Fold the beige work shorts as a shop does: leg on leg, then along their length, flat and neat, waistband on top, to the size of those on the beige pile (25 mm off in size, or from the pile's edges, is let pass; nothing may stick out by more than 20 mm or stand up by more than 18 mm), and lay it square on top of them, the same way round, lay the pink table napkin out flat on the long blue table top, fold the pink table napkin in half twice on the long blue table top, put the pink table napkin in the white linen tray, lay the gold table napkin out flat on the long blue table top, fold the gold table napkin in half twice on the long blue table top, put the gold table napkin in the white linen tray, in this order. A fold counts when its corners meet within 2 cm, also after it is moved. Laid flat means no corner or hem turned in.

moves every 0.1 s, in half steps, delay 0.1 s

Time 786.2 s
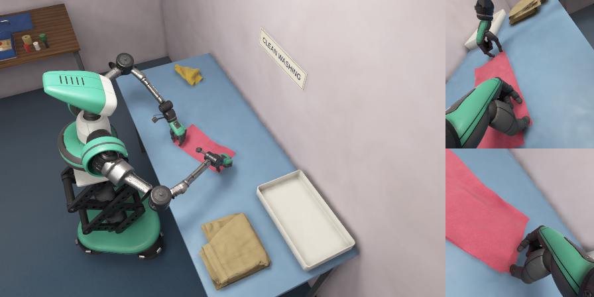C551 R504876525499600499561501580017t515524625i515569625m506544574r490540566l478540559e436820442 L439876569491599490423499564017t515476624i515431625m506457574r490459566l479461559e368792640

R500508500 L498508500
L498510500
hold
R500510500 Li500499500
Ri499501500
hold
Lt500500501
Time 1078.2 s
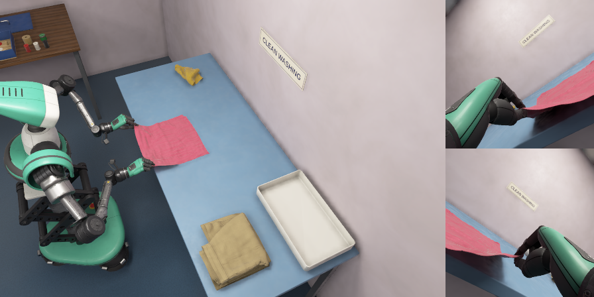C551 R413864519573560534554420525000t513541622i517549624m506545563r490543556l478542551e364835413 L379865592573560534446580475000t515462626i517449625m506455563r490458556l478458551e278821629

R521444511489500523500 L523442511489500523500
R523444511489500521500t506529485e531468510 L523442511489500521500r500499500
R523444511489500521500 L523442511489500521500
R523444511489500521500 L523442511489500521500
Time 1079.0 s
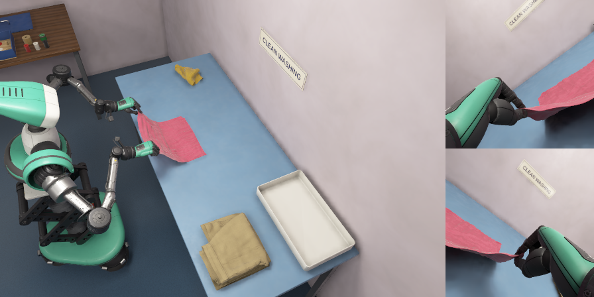C551 R422840524549585522577447536000t513542622i517550624m506545563r490543556l478542551e376824419 L388840596548584523423554465000t515462626i517450625m506455563r490457556l478458551e280806632

R523446513493500516500 L525444512491500517500
R523446513493500516500 L525444512493500516500
R525446510493500516500 L525446510493500516500
R525444510493500516500e527470540 L523446511491498517500
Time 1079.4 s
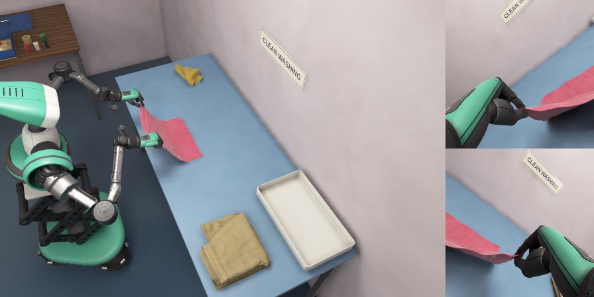C551 R426829526538591517583459539000t513542622i517550624m506545563r490543556l478542551e382821426 L392829598538591518417541462000t515462626i517450625m506455563r490457556l478458551e285801632

R525446512493500516500 L523446511491500517500
R525446512491500517500 L525446512493500516500
R525446512491500517500 L525446512493500516500e539470487
R525444510491500517500 L525444512491500517500e539468485
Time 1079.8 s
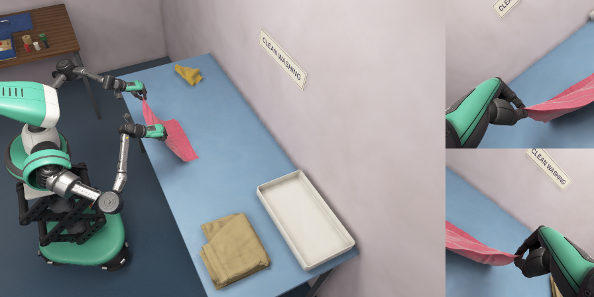C551 R430819528527595513586470540000t513542622i517550624m506545563r490543556l478542551e387815435 L397819600527595513413530460000t515463626i517450625m506455563r490457556l478458551e292796630

R523446511493500514500 L523444511493500514500e533468486
R521446511495500510500 L523446509495500510500
R521446511495500508500 L521446511495498510500
R523444511495500510500 L521446511495498510500
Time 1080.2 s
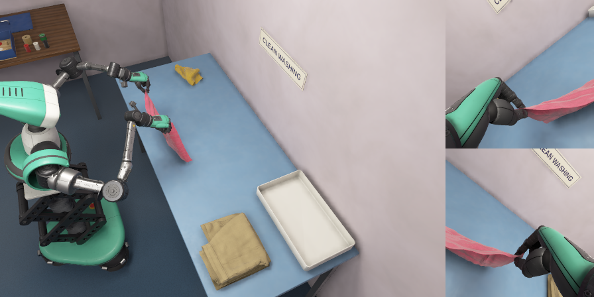C551 R436807530515599507589483542000t513542622i517550624m506545563r490543556l478542551e391807445 L402807602516598507410517459000t515463626i517450625m506455563r490457556l478458551e300789627

R523444511495500510500 L523444511495500510500
R521446511495500510500 L523446511495500512500
R519450509495500510500 L519452509495500512500
R514456507495500510500 L514458505497500510500
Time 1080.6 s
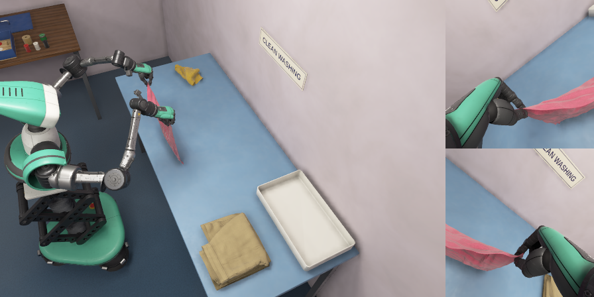C551 R440795532507600503590492543000t513542622i517550624m506545563r490543556l478542551e393799455 L406795605507600503410508458000t515463626i517450625m506455563r490457556l478458551e308783622

R510468505497500508500 L510468505496500506500
R508478503 L508476503498500504500
R504488502498500502500 L504488502
hold
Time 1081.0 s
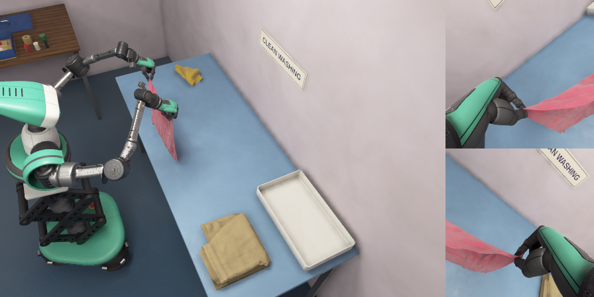C551 R443788534501600500590499543000t513542622i517550624m506545563r490543556l478542551e392792462 L409788606501600501409501458000t515463626i517450625m506455563r490457556l478458551e313779618

L500498500500500500500
R500500500
hold
hold
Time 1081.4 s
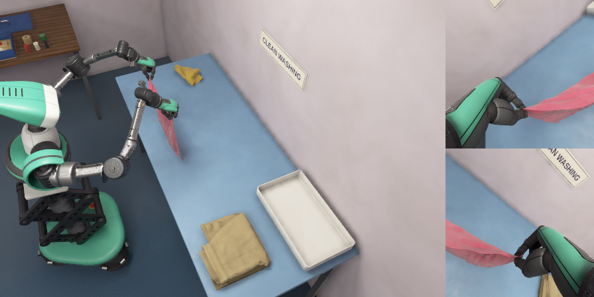C551 R443788534500600500590500543000t513542622i517550624m506545563r490543556l478542551e392791463 L409788606501600501409501458000t515463626i517450625m506455563r490457556l478458551e314779617

hold
L498500500
hold
hold
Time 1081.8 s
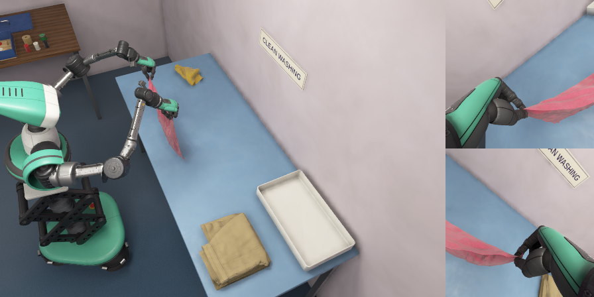C551 R443788534500600500590500543000t513542622i517550624m506545563r490543556l478542551e392791463 L409788606501600501409501458000t515463626i517450625m506455563r490457556l478458551e314779617

hold
hold
hold
hold
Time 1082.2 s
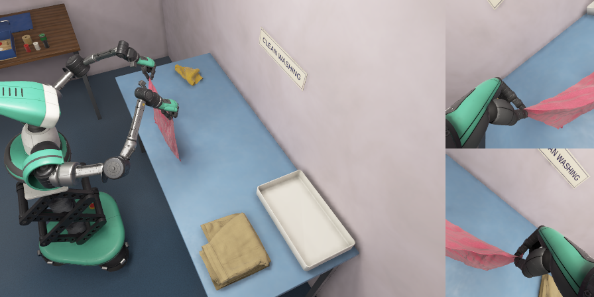C551 R443788534500600500590500543000t513542622i517550624m506545563r490543556l478542551e392791463 L409788606501600501409501458000t515463626i517450625m506455563r490457556l478458551e314779617

hold
hold
hold
hold
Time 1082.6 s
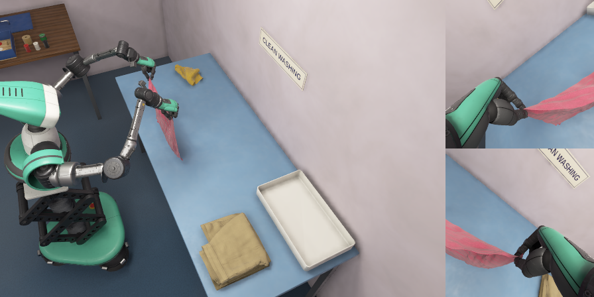C551 R443788534500600500590500543000t513542622i517550624m506545563r490543556l478542551e392791463 L409788606501600501409501458000t515463626i517450625m506455563r490457556l478458551e314779617

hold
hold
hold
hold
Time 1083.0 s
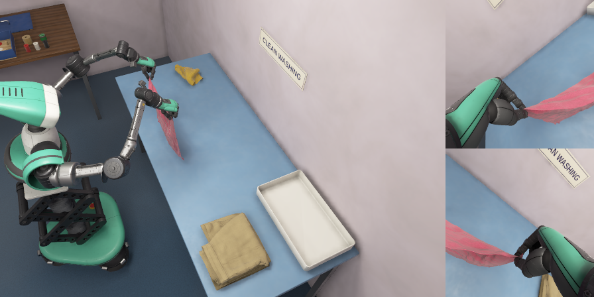C551 R443788534500600500590500543000t513542622i517550624m506545563r490543556l478542551e392791463 L409788606501600501409501458000t515463626i517450625m506455563r490457556l478458551e314779617

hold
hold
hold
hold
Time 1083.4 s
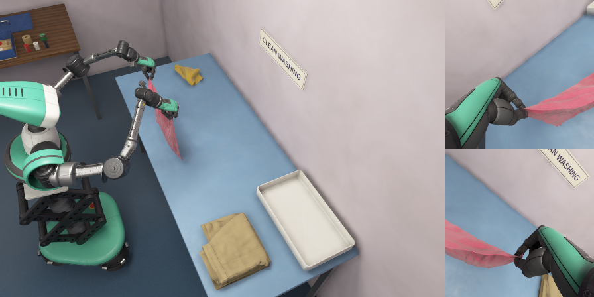C551 R443788534500600500590500543000t513542622i517550624m506545563r490543556l478542551e392791463 L409788606501600501409501458000t515463626i517450625m506455563r490457556l478458551e314779617

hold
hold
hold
R496498498 L496498498 B502500500
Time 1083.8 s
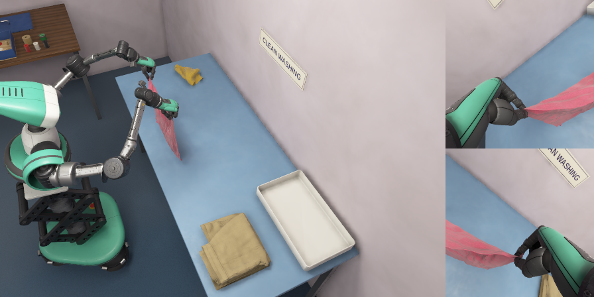C551 R443788534500600500590500543000t513542622i517550624m506545563r490543556l478542551e392791463 L409788606501600501409501458000t515463626i517450625m506455563r490457556l478458551e314779617

R492498497 L494498496 B504500500
R492500495 L492500497 B505500500
R490502495 L490502495 B506500500
R486500493 L484500493 B508500500
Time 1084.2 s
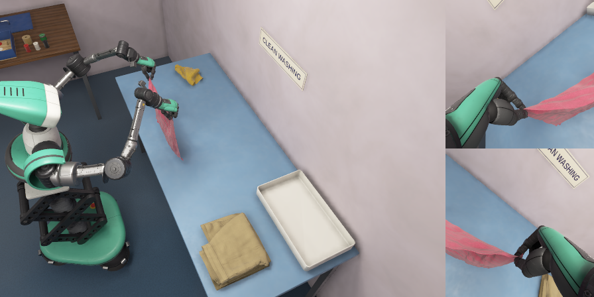C551 R443788534501600500590500543000t513542622i517550624m506545563r490543556l478542551e394792462 L409788606501600501409501458000t515463626i517450625m506455563r490457556l478458551e314779618

R481498491 L481498491 B510500500
R479498489 L481498489e482492507 B511500500
R479500487 L479500489e486492507 B513500501
R477500487e501500484 L475498488 B514501501
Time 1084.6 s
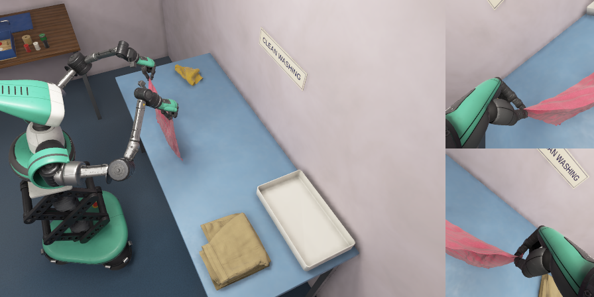C551 R443788533501600500590499543000t513542622i517550624m506545563r490543556l478542551e397793462 L409788605501600501409501458000t515463626i517450625m506455563r490457556l478458551e315779622

R475500488 L473500488 B514501500
R473498488 L473498488 B515500500
R469498486 L471498486 B516500500
R471500482 L471498484 B516500500
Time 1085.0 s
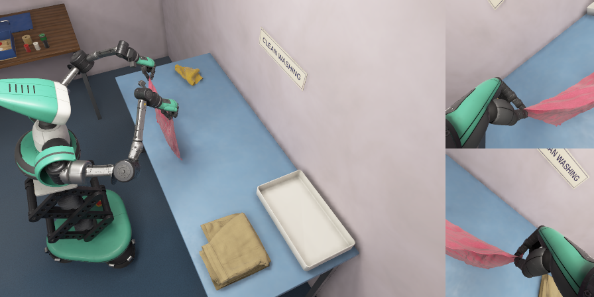C551 R443788534501600500590499543000t513542622i517550624m506545563r490543556l478542551e403794461 L409788606501600501409501458000t515463626i517450625m506455563r490457556l478458551e317779626

R471500484 L471500484 B517500500
R467498486 L469500484 B517500501
R469498486 L469498484 B517501501
R469500484500502502500 L469500486 B517501500
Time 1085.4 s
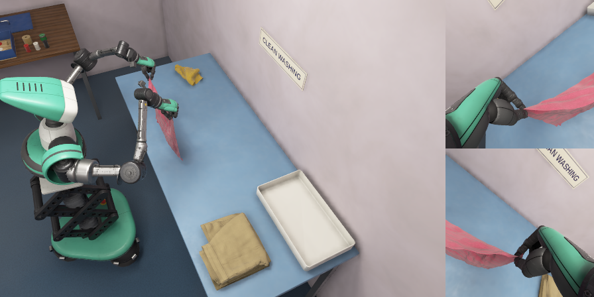C551 R443788534501600500590499543000t513542622i517550624m506545563r490543556l478542551e409795460 L409788605501600501409501458000t515463626i517450625m506455563r490457556l478458551e320780631

R469498484 L469498486 B517500500
R471500484 L471500486 B516500500
R473500486 L473498484 B516500500
R473498486 L473498486 B515500500
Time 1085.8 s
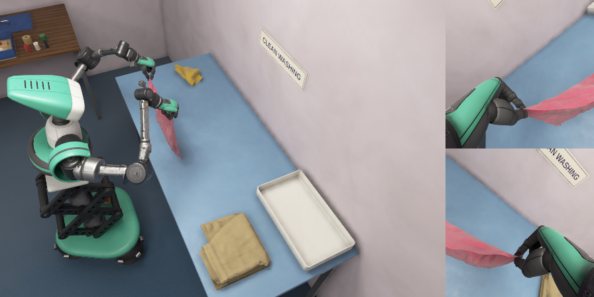C551 R443788534500600500591500542000t513542622i517550624m506545563r490543556l478542551e415796461 L409788606501600501409501458000t515463626i517450625m506455563r490457556l478458551e323780636

R475498488 L475498488 B514500501
R477500487 L477500489 B513501501
R477498489 L477498489 B512501500
R479498491e497496488 L479498491 B510500500
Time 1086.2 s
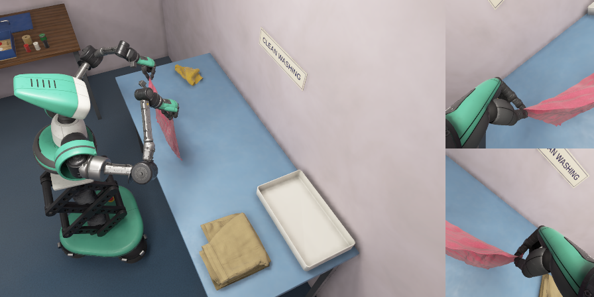C551 R443788534500600500591500542000t513542622i517550624m506545563r490543556l478542551e421797461 L409788606501600501409501458000t515463626i517450625m506455563r490457556l478458551e326781640

R482498493e497492486 L483498491 B509500500
R485498491e497492486 L485498491 B508500500
R490500493 L490500493 B506500500
R492500497 L492500497 B504500500
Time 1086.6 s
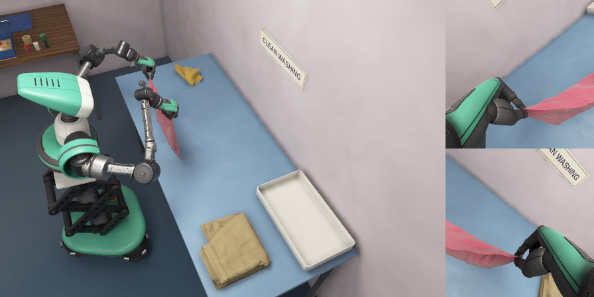C551 R443788534500600500591500542000t513542622i517550624m506545563r490543556l478542551e424796461 L409788606501600501409501458000t515463626i517450625m506455563r490457556l478458551e327781642

B503500500
R496498498 L496498498
hold
hold
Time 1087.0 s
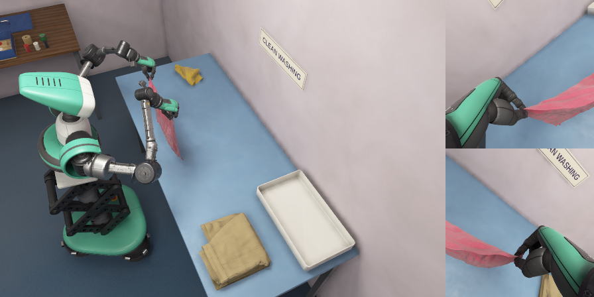C551 R443788534500600500591500542000t513542622i517550624m506545563r490543556l478542551e425796461 L409788606500600501409501458000t515463626i517450625m506455563r490457556l478458551e328781643

hold
R500500500 L498500500
R500502500e497494488 L500502502
R500504498e497492482 L500504502
R500504496e495488480 L498506502
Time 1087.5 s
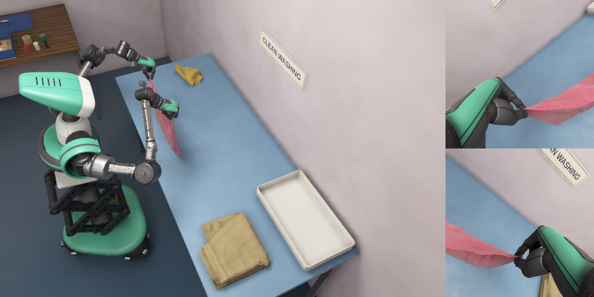C551 R443788534500600500591500542000t513542622i517550624m506545563r490543556l478542551e424796460 L409788606500600501409501458000t515463626i517450625m506455563r490457556l478458551e328781643

R500508496e495492480 L498508500
R500506496e495494482 L498506502
R498508496e497500486 L498508502
R500504496e497498486 L498506502
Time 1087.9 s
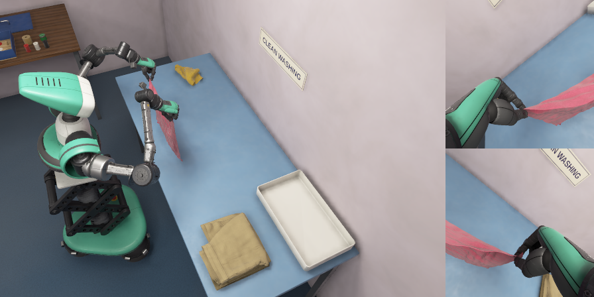C551 R443790533500600500591500542000t513542622i517550624m506545563r490543556l478542551e423794456 L409790606500600501409501458000t515463626i517450625m506455563r490457556l478458551e327781643

R500504496e495492484 L498504502
R500504498e495492486 L498502502
R498500500502500498500
hold
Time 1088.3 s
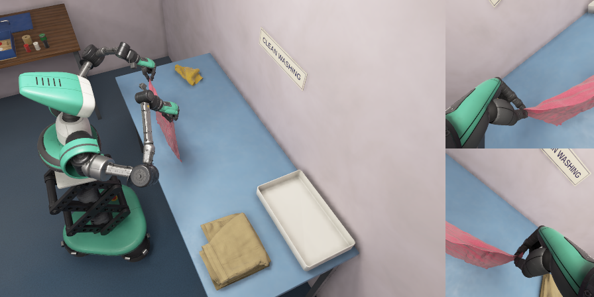C551 R443791533500600500591500542000t513542622i517550624m506545563r490543556l478542551e423792453 L409791607500600501409501458000t515463626i517450625m506455563r490457556l478458551e327782644

R500500500500500500500
hold
hold
hold
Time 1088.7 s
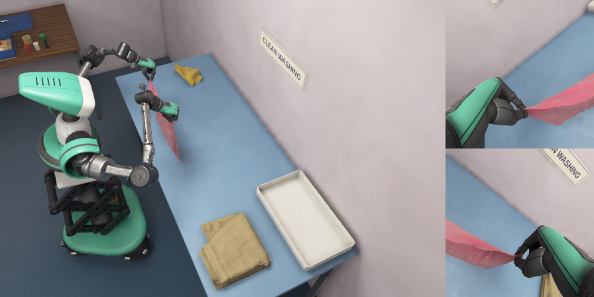C551 R443791533501600500591499542000t513542622i517550624m506545563r490543556l478542551e422793453 L409791607500600501409501458000t515463626i517450625m506455563r490457556l478458551e327782644

hold
hold
hold
R506500502 L506502502
R512504505e498490496 L512504505498500500500
